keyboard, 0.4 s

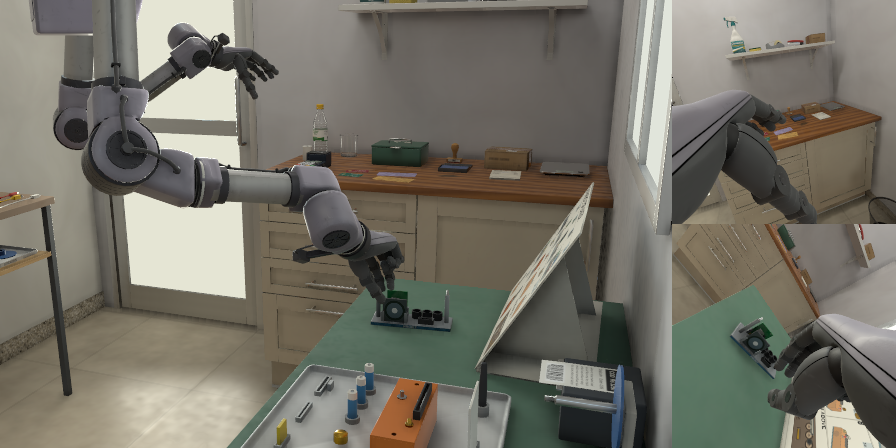R 80 426 1137, 39 91 12, 25 -23 94, 24, tips 15 28 124, 22 66 126, 5 67 125, -11 40 66, -27 37 60. L -184 98 1742, 62 77 14, -31 41 -86, 96, tips 15 13 123, 26 -106 124, 5 -107 125, -16 -106 122, -40 -102 103. Base. Camera 550, 0 26 97, 100 1 0

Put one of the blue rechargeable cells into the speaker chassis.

R> a24 r8 s109 k4 e9 j6 x1
